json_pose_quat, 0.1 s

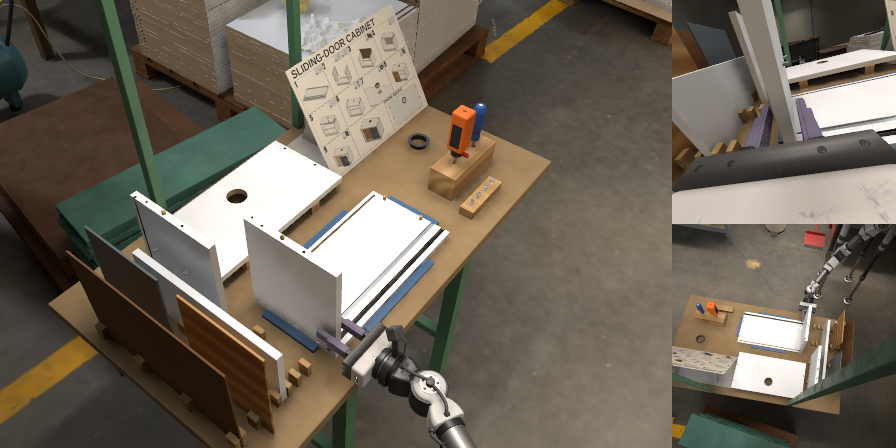R 817 -332 80, 100 1 0, 1 -100 0, 34. Base. Camera 361 216 1114, 43 -54 -72, -77 -63 1
{"arm": {"position": [0.817, -0.332, 0.080], "rotation": [0.003, -0.708, -0.004, -0.706], "gripper": 0.034}, "base": [0.000, 0.000, 0.000]}

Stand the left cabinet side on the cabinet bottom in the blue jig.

{"arm": {"position": [0.802, -0.332, 0.080]}}
